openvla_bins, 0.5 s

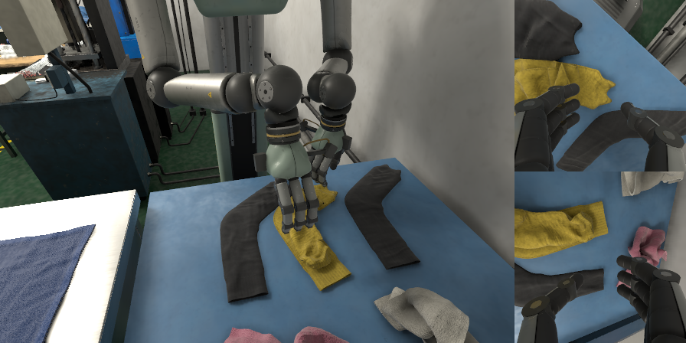R 66 84 510, 12 95 30, 24 27 -93, 46, tips 0 -32 145, 23 31 147, 0 31 147, -23 31 147. L 191 -1 734, 6 76 65, 73 -48 49, 56, tips 0 38 145, 23 -36 146, 0 -36 147, -23 -36 146. Base. Camera 1378, -2 -78 -62

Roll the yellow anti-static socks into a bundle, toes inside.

166 157 137 117 119 117 93 128 128 128 128 128 128 128 128 128 128 128 128 128 128 128 128 128 128 113 128 128 128 128 128 128 128 128 128 128 128 128 128 128 128
